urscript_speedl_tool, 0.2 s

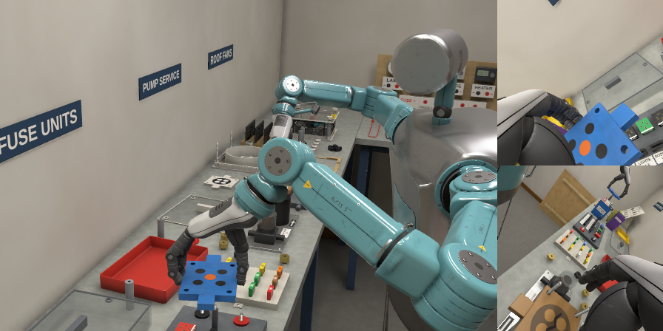R 109 513 1559, 0 100 -2, -31 -2 -95, 96, tips 15 -12 123, 24 105 124, 6 106 125. L -40 449 798, 0 100 0, 100 0 -3, 78, tips 15 -2 124, 24 -95 126, 7 -96 125. Base. Camera 699, 1 32 95, 100 -4 0

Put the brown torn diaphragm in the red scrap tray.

speedl(in_tool([0.000, 0.000, 0.013, -0.02, 0.00, -0.17]), a=5) # right
rq_move(0) # right
set_thumb([0.000, 0.000, 0.000]) # right
set_index([0.000, 0.000, 0.000]) # right
set_middle([0.000, 0.000, 0.000]) # right
speedl(in_tool([0.000, 0.000, 0.000, 0.00, 0.00, 0.00]), a=5) # left
rq_move(86) # left
set_thumb([0.000, 0.000, 0.000]) # left
set_index([0.000, 0.000, 0.000]) # left
set_middle([0.000, 0.000, 0.000]) # left
set_base([0.000, 0.000, 0.00])
